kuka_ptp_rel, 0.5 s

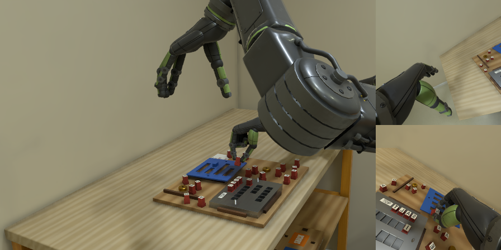R joints 62 49 -71 127 28 -80 83, 482 -136 90, 20 16 -97, 98 -10 19, 1, tips 16 36 124, 17 59 125, 7 45 63, -10 42 56, -22 42 51. L joints 115 57 -71 108 -93 100 -130, 442 253 370, 0 0 -100, -100 0 0, 96, tips 15 12 123, 21 -106 124, 4 -106 125, -13 -107 122, -28 -104 102. Torso joints 419. Base. Camera 147 936 515, 40 -87 -27, -91 -41 -5

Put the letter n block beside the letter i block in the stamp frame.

R: PTP_REL {A1 -5.57, A2 -11.02, A3 -6.69, A4 5.64, A5 -17.33, A6 -12.04, A7 12.05}
R: GRIP(0.0)
L: PTP_REL {A1 -0.19, A2 0.12, A3 -0.06, A4 0.31, A5 -0.11, A6 -0.18, A7 0.16}
SET_torso({t1 1.9})
